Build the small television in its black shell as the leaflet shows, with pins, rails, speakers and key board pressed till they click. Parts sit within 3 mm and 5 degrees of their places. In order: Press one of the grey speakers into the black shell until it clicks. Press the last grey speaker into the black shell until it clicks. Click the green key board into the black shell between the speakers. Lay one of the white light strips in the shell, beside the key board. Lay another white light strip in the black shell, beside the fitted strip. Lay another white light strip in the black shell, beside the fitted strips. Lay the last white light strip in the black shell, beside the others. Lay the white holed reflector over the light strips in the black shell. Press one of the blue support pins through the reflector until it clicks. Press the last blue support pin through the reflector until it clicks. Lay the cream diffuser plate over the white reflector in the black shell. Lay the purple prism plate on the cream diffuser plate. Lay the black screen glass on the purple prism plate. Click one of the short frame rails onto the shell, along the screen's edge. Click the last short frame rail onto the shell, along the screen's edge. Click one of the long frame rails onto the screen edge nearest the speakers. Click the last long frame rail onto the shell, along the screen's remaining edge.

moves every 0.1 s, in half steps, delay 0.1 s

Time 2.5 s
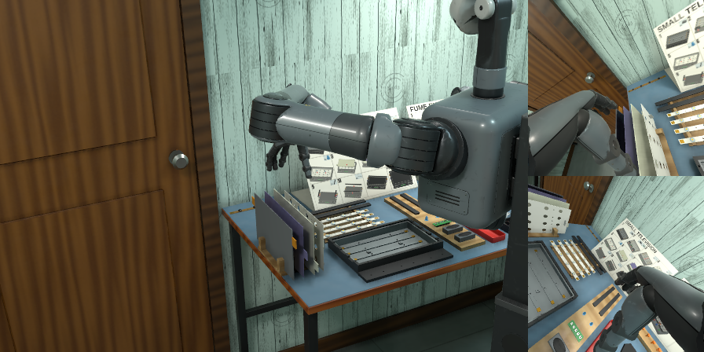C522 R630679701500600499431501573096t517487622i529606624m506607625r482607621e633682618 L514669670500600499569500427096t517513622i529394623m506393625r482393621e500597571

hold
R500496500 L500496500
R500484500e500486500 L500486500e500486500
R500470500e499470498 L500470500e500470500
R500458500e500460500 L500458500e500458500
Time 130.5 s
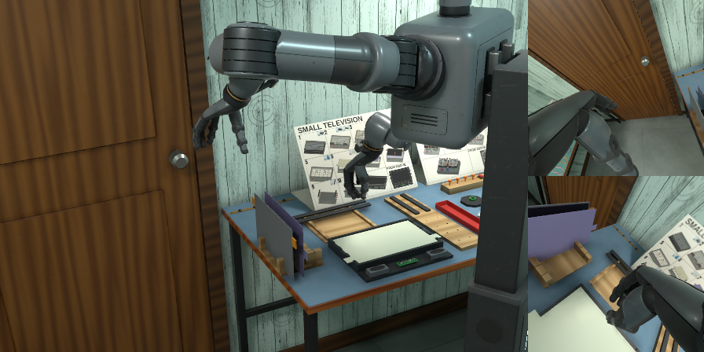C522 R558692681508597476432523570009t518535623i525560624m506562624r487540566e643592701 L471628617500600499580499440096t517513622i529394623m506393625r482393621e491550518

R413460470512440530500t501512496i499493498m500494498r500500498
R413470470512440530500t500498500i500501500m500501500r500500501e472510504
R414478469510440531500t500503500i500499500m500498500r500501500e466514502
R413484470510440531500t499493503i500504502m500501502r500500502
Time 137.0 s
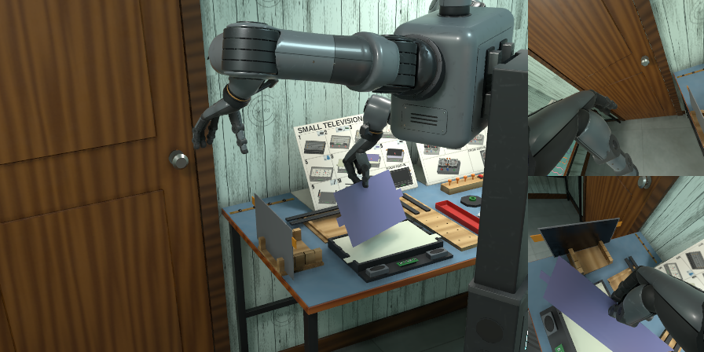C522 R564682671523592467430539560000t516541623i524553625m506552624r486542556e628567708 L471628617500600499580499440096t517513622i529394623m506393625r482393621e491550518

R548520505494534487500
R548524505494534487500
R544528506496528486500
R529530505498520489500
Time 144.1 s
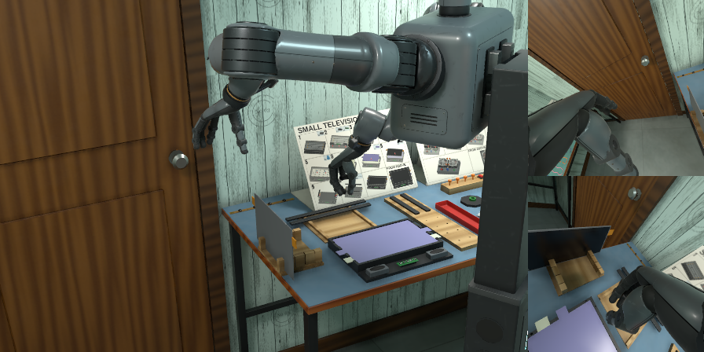C522 R546688677509598481418518554011t517532623i525560625m506560624r487540567e620576707 L471628617500600499580499440096t517513622i529394623m506393625r482393621e491550518

R399476464509438525500t501508498i500495499m500496499r500500498e453510497
R399482467509438525500t500501500i500499500m500499500r500500499e449514494
R399488467509436525500t500504499i500498499m500498499
R399494464509436525500t499498501i500503500m500501500r500500501
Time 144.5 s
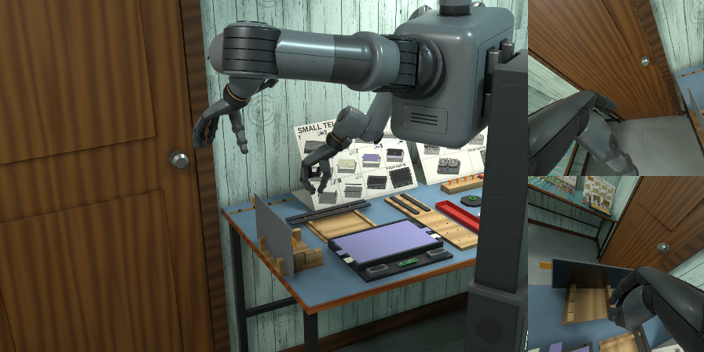C522 R526684670500599489401501517006t517536623i524557624m506558624r487540566e612578707 L471628617500600499580499440096t517513622i529394623m506393625r482393621e491550518

R400500466509438525500m500501501
R404510468508440524500i500502501m500501501
R411516471507444522500
R435522479505458516500
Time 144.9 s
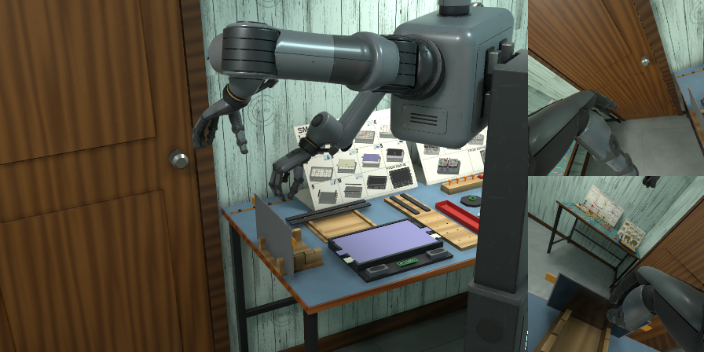C522 R505684663486599493406485470009t517534623i525560625m506560625r487540567e603588703 L471628617500600499580499440096t517513622i529394623m506393625r482393621e491550518

R462524488502476511500
R482516495502490506500
hold
hold
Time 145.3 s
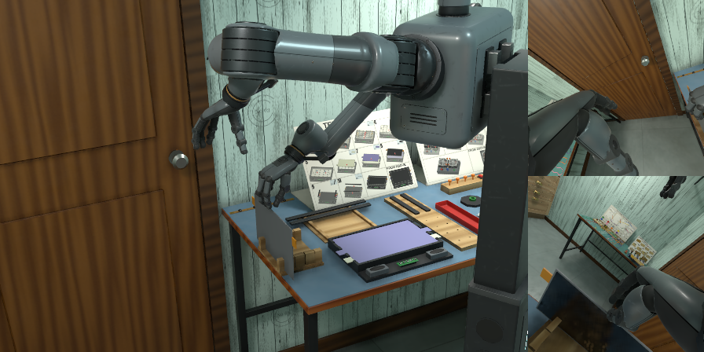C522 R497688661481598492413480455009t517534623i525560625m506560625r487540567e598599697 L470628617500600499580499440096t517513622i529394623m506393625r482393621e491550518

hold
R502512503
R502524506
R502528503
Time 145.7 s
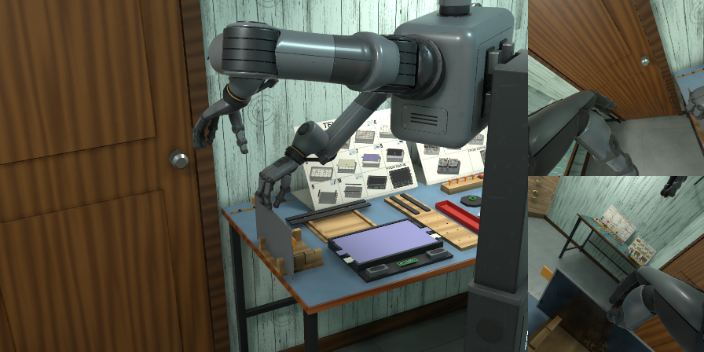C522 R497690661481598492413479455009t517534623i525560625m506560625r487540567e598600696 L471628617500600499580499440096t517513622i529394623m506393625r482393621e491550518

R501526502
R502524499
R500520500
R500514500
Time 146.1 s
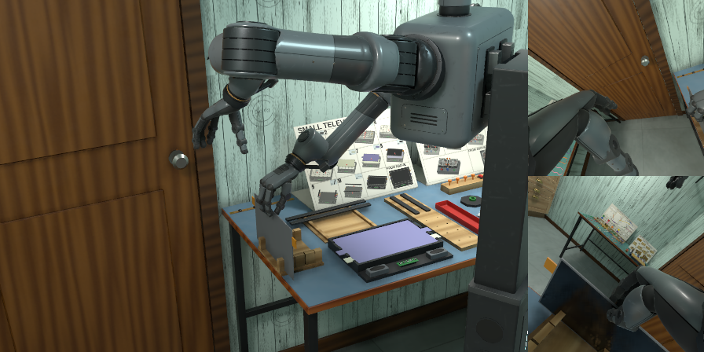C522 R497695662481598492413479455009t517534623i525560625m506560625r487540567e599605694 L471628617500600499580499440096t517513622i529394623m506393625r482393621e491550518

hold
hold
hold
Rt500505500i499494500m500495500
hold
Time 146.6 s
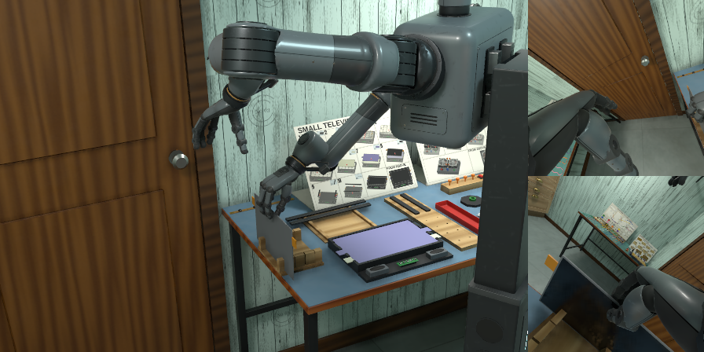C522 R497696661481598492413479455007t517535623i525559625m506558625r487540567e599607693 L471628617500600499580499440096t517513622i529394623m506393625r482393621e491550518

Ri499494500m500495500
Rt500503500i500498499m500495500
Rt501508497i500494497m500497498r500500499
Rt502517494i499491496m500494496r500500497
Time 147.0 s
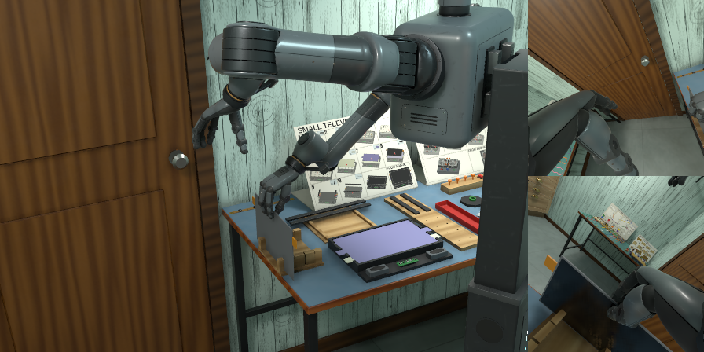C522 R497696661481598492413479456000t516538624i524555625m506553625r487540567e599607693 L471628617500600499580499440096t517513622i529394623m506393625r482393621e491550518

Rt503523490i499488495m500491494
Rt503521491r500500497
Rt503521491i499487495r500500497
Rr500500497
Rr500500497
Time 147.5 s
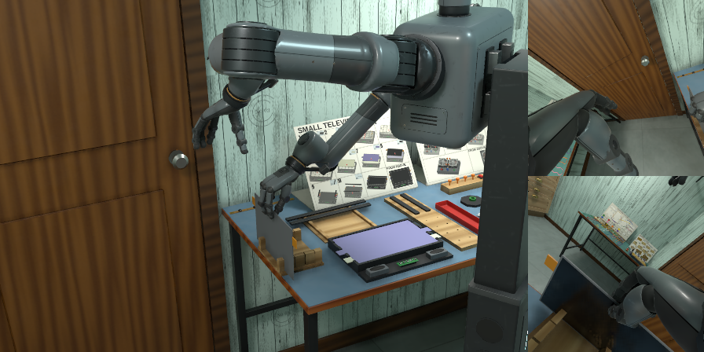C522 R497696661481598492413479456000t517540623i524554625m506553624r487540562e599607693 L471628617500600499580499440096t517513622i529394623m506393625r482393621e491550518

hold
Rr500501497
hold
R500496500
R500494500r500501498
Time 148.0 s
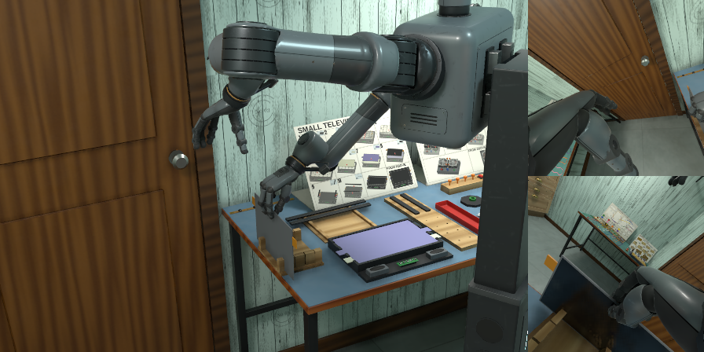C522 R497696661481598492413479456000t517540623i524554625m506553624r487541558e599607693 L471628617500600499580499440096t517513622i529394623m506393625r482393621e491550518

R500492500
R499482498502500499500
R499468498505500492500
R499454498506502487500
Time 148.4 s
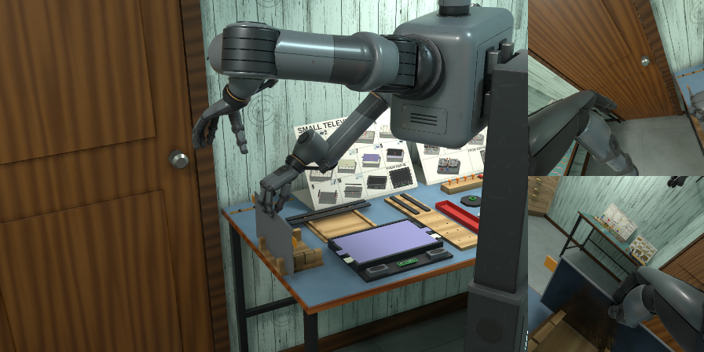C522 R497695661481598493413480455000t517540623i524554625m506553624r487542556e598605694 L471628617500600499580499440096t517513622i529394623m506393625r482393621e491550518

R498446501505502485500
R506444501505502485500
R515446502504504488500
R538454504501512487500
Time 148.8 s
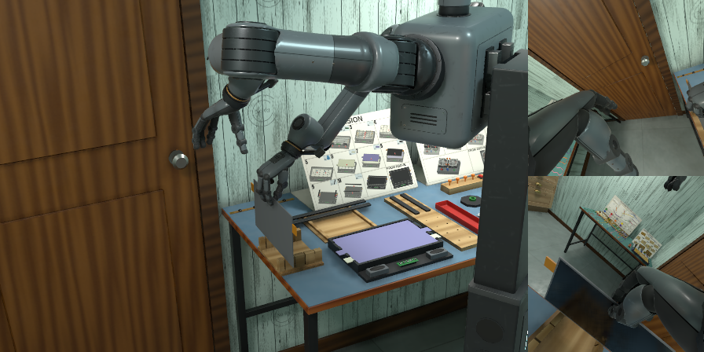C522 R498683661492600497411491456000t516540623i524554625m506553624r486542556e588581699 L470628617500600499580499440096t517513622i529394623m506393625r482393621e491550518

R566468503497524488500
R580480507496532486500
R581488505493534485500
R573492504494534487500e516448507
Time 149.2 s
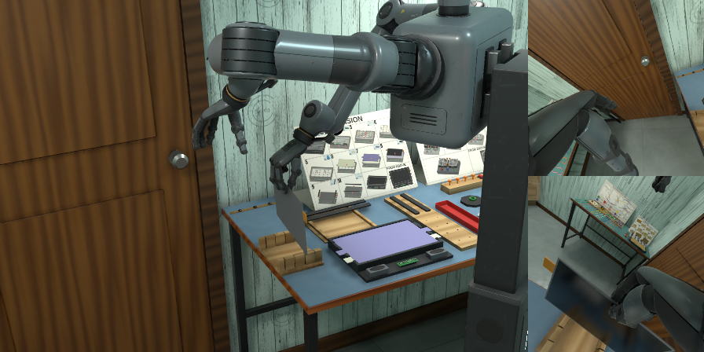C522 R510677662499600497404498470000t516540623i524554625m506553624r486542556e591570702 L471628617500600499580499440096t517513622i529394623m506393625r482393621e491550518

R569498504496534486500e511458503
R564498504495534484500e510464501
R566500503495534484500e517470504
R563498503496534486500e526480507
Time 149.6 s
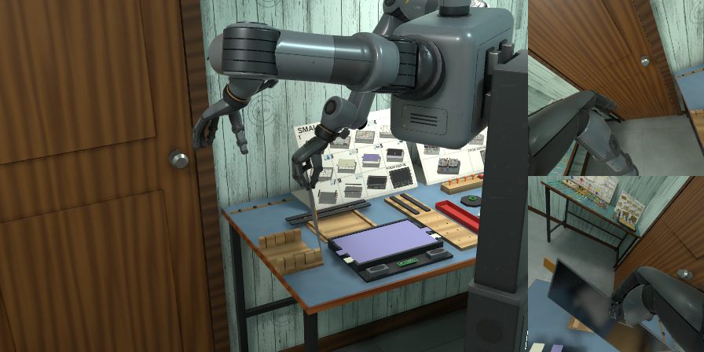C522 R525677663508599491400508496000t516540623i524554625m506553624r486542556e596561703 L471628617500600499580499440096t517513622i529394623m506393625r482393621e491550518

R564500504496534486500e537496510
R564502504495534484500e548506512
R561502504493534485500e551514510
R559504503494534487500e553518509
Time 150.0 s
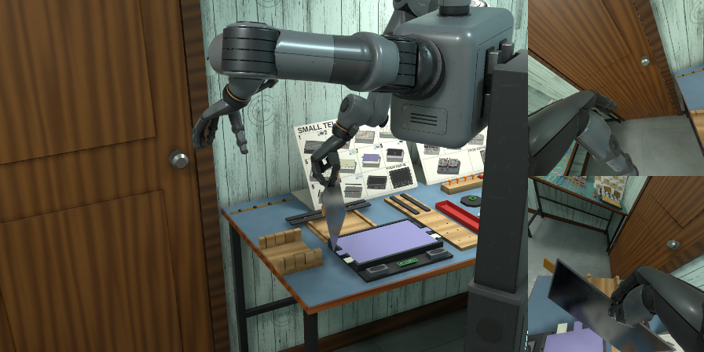C522 R541677664516597483405520524000t516540623i524554625m506553624r486542556e607561706 L471628617500600499580499440096t517513622i529394623m506393625r482393621e491550518

R557504504496534486500e557520509
R559506503496534486500e558522506
R559506503496534486500e561524504
R557506504494534487500e561524499
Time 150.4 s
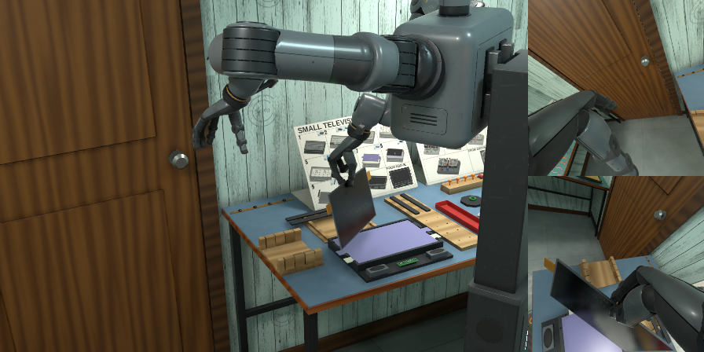C522 R554678665520595475417530547000t516540623i524554625m506553624r486542556e620566708 L471628617500600499580499440096t517513622i529394623m506393625r482393621e491550518

R557508504493534485500m500492497r500501500e551514499
R557512504495534484500e535506499
R556512503496534486500e529502498
R555514505496534486500e527500497
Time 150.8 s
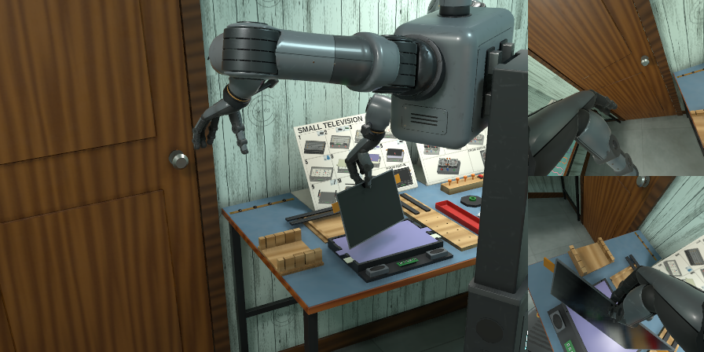C522 R565680666522592466433539562000t516540623i524554625m506553624r486543556e628568708 L471628617500600499580499440096t517513622i529394623m506393625r482393621e491550518

R555520505493534485500e522500498
R548524505494530487500
R534528502496520490500
R520522502498512494500
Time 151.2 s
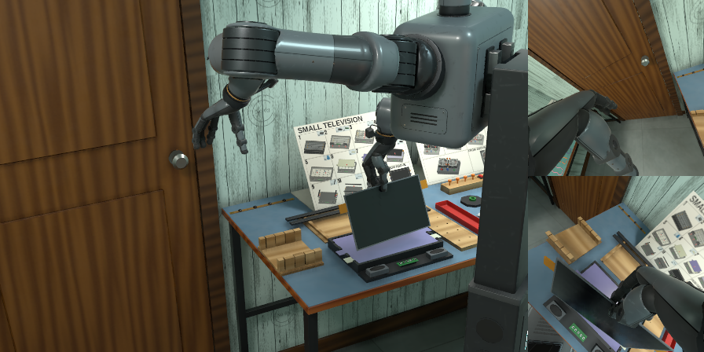C522 R578685667522588457456548576000t516540623i524554625m506553624r486543556e633569707 L471628617500600499580499440096t517513622i529394623m506393625r482393621e491550518

R507510500
hold
hold
hold
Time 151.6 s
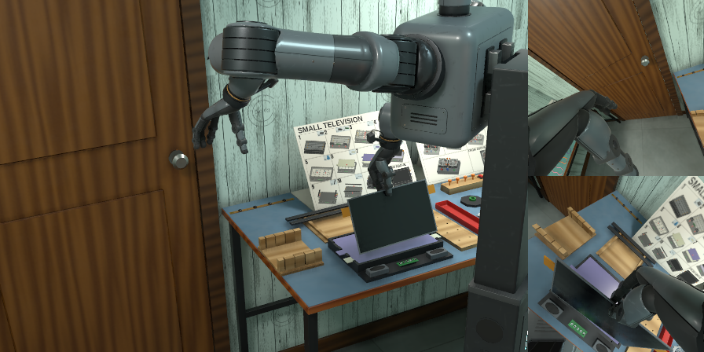C522 R579687667522587456459549577000t516540623i524553625m506553624r486543556e633570707 L471628617500600499580499440096t517513622i529394623m506393625r482393621e491550518

R501508497501502497500
R501518497502504496500
R499522498502504496500
R499520498501504497500
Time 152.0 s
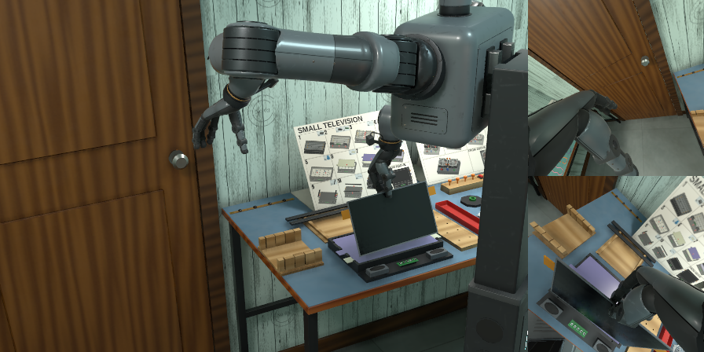C522 R579690667522587456462549578000t516540623i524553625m506553624r486543556e630573707 L471628617500600499580499440096t517513622i529394623m506393625r482393621e491550518

R498514497501502497500
R497508492
R501506494498502501500
R503506498497502502500
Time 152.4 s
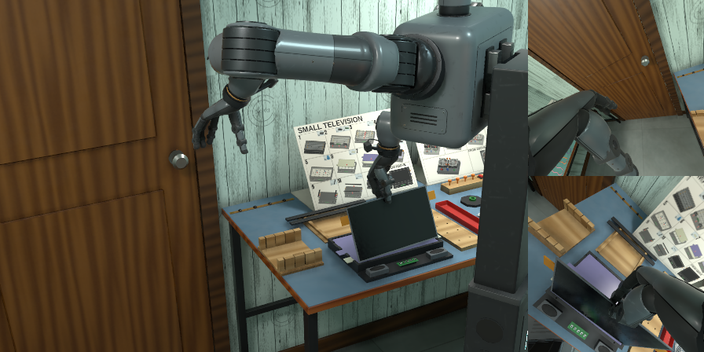C522 R579693666523587456463549579000t516540623i524553625m506553624r486543556e628575707 L471628617500600499580499440096t517513622i529394623m506393625r482393621e491550518

R506506501497502502500
R505506504495502503500
R502508511
R496512519497500499500
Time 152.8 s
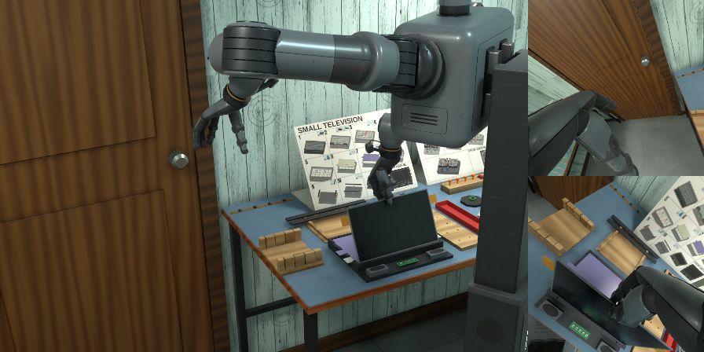C522 R580695666520586453464551578000t516540623i524553625m506553624r486543556e630576707 L471628617500600499580499440096t517513622i529394623m506393625r482393621e491550518

R489522531496500498500e478500502
R483530541493500497500
R484538543492500498500
R486540537493500497500
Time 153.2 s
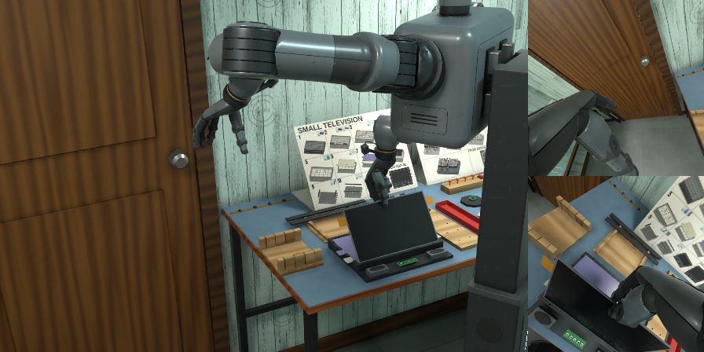C522 R577700674522584450464554576000t516540623i524553625m506553624r486543556e625576707 L471628617500600499580499440096t517513622i529394623m506393625r482393621e491550518

R489532528496500498500
R495522518497500499500t504521491m500491495
R498512508
hold
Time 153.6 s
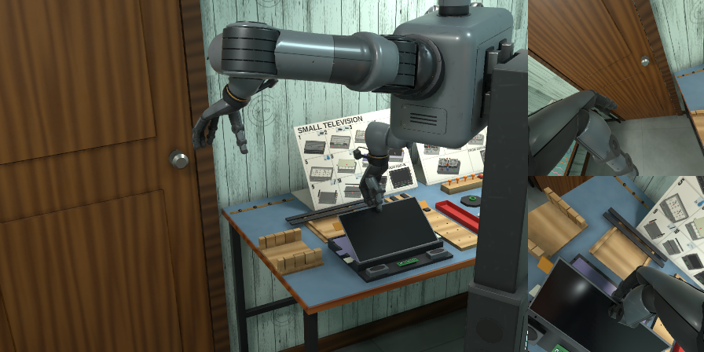C522 R575706679523582447465558574000t516540623i524554625m506554625r486543556e622578707 L471628617500600499580499440096t517513622i529394623m506393625r482393621e491550518

hold
hold
R502500499506500501500t502511496i499493497m500495497
R502502499508500502500t499500500i500499500m500499500
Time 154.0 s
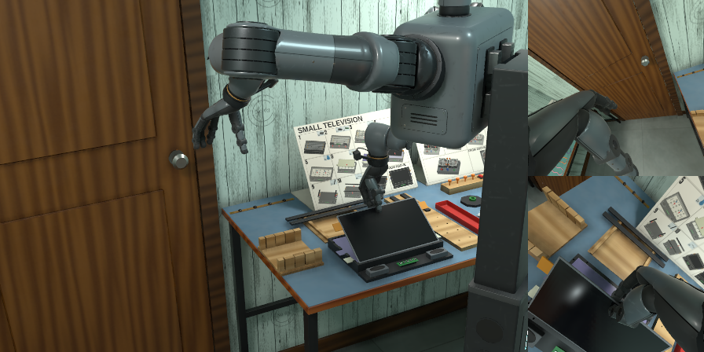C522 R575706679523582447465557574000t516540623i524554625m506554625r486543556e622579707 L471628617500600499580499440096t517513622i529394623m506393625r482393621e491550518

R503508501508502502500t500499500i500501500m500501500
R502514503508502505500t500498500i500501500m500501500
R500520504508502505500t500498500i500501499m500501499
R499524506508502502500t500497500i500502499m500502499
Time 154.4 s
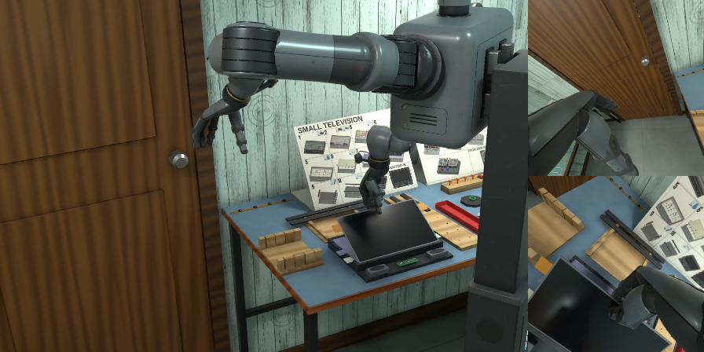C522 R575708680520586452464552578002t516538623i524557625m506556625r486543556e623581707 L471628617500600499580499440096t517513622i529394623m506393625r482393621e491550518

R498528508508502502500t500490500i501509499m500509499r500498504
R497530507509500504500t501485500i501515499m500516499r500497506
R498530504509500504500t501485501i502518499m500519499r500498507e491526494
R498530504509502504500i501514499m500511500r500499506
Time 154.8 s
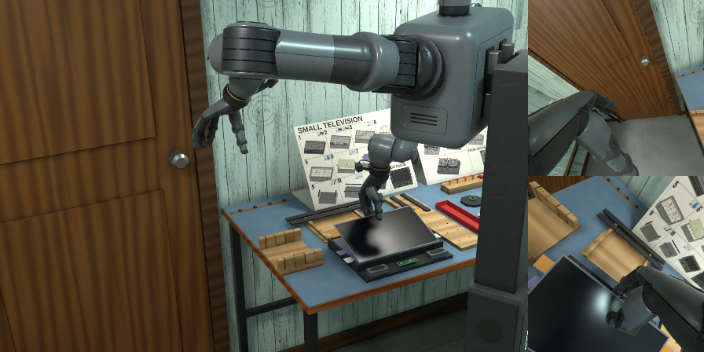C522 R574715682518589458464546581026t517527623i526570624m506569624r487541561e623587706 L471628617500600499580499440096t517513622i529394623m506393625r482393621e491550518

R498526504509502504500t500496500i501508499m500502500r500500504
R500522500508502502500m500497501
R502516499508502502500i500496501m500496500r500500501
R500510500509500504500i499493501m500496500r500500501
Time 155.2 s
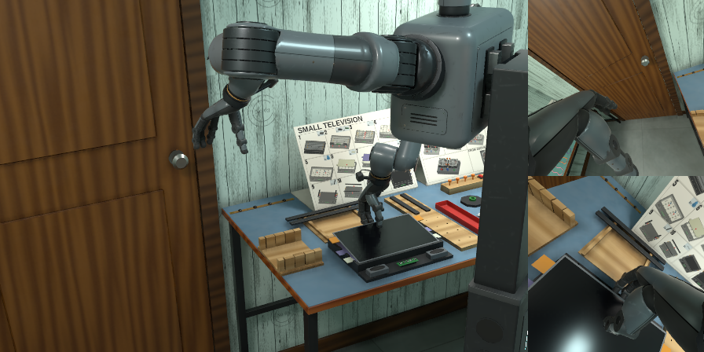C522 R574721682516592464465540585040t517521623i527580624m506576625r487540566e622593704 L471628617500600499580499440096t517513622i529394623m506393625r482393621e491550518

R499504503m500496499
R499502506m500496499
R498500508i500498500
R496500509
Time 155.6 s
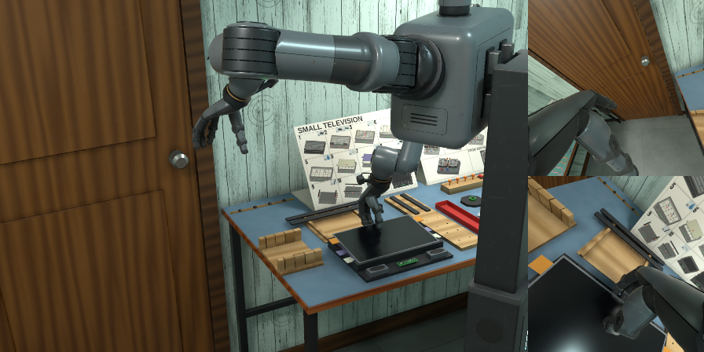C522 R573722683515593466464537586036t517521623i526573624m506572624r487540567e622595703 L471628617500600499580499440096t517513622i529394623m506393625r482393621e491550518

R495498510
R497496507
R499490506m500501500
R498482504
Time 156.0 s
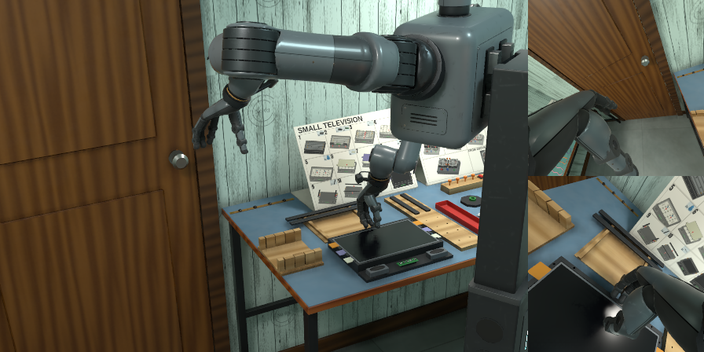C522 R572721685515593466464537586035t517521623i526573624m506571624r487540567e622594704 L471628617500600499580499440096t517513622i529394623m506393625r482393621e491550518

R499472503
R500466500m500501500
R500476500
R500492500
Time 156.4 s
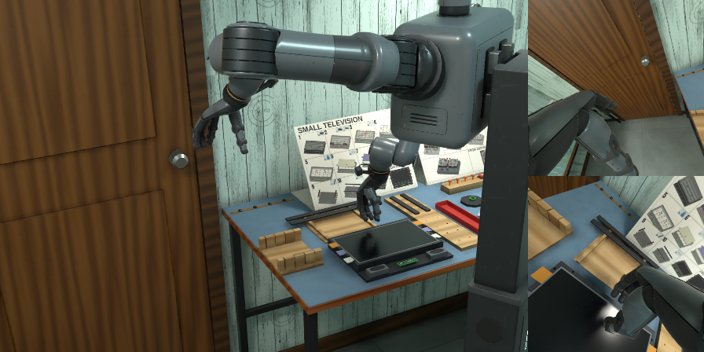C522 R572715685515593466464537586036t517520623i526573624m506573624r487540567e624590705 L471628617500600499580499440096t517513622i529394623m506393625r482393621e491550518

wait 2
Rt500499500i500502501m500499500
Rt500492501i501510502m500492496
Rt500480502i502520502m500479480
Rt500473500i502523500m500473462
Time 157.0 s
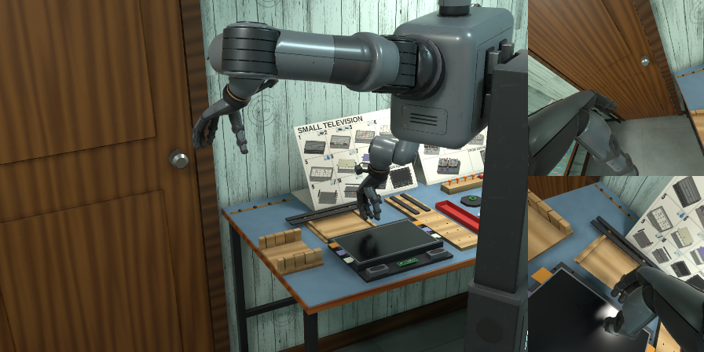C522 R572715686515593466464537586039t517518624i526577626m506570623r487540567e624589705 L471628617500600499580499440096t517513622i529394623m506393625r482393621e491550518

Rt500476497i502521497m500482459
hold
Rt500493498
Rm500500497
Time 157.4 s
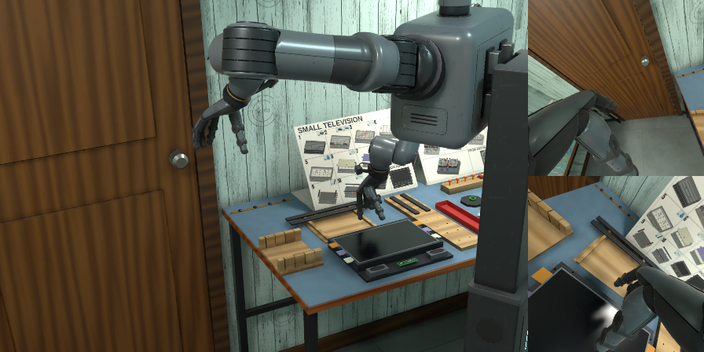C522 R572715686515593466464537586069t517489622i529604624m506544577r487540567e624589705 L471628617500600499580499440096t517513622i529394623m506393625r482393621e491550518

hold
R508492509501492502500t500505501i499490501m500500499
R523478528503478505500t500510501i498485501e528468506
R535474551505462511500t500510501i499486498e548458505
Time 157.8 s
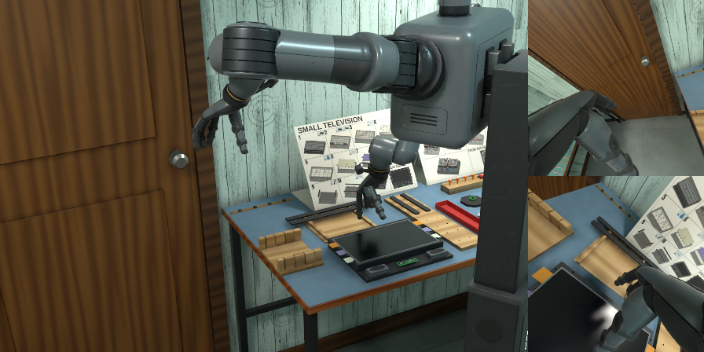C522 R573714687516593467460536584064t517491623i528598625m506544575r487540567e627586706 L471628617500600499580499440096t517513622i529394623m506393625r482393621e491550518

R547478567505448516500t500511499i499488491e566462499
R554488570506442517500t500511494i499487485e573474492
R551492567507444515500t500514486i499489487e573492485
R546496558506450513500t500512486i499490493e581508475
